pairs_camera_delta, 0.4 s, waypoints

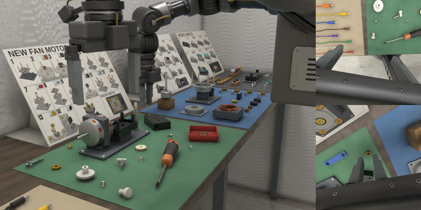R -43 -11 1139, 1 97 26, 71 -19 68, 21. L -88 -25 564, 1 96 27, 71 -20 68, 110. Base. Camera 345, -1 -96 -26

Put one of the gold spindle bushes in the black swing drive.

R: position x=+1 y=+37 z=+9 rotation rx=+0.5 ry=-0.5 rz=-0.1 | L: position x=+0 y=+0 z=+0 | base forward=+0 left=+0 turn_left=+0.0
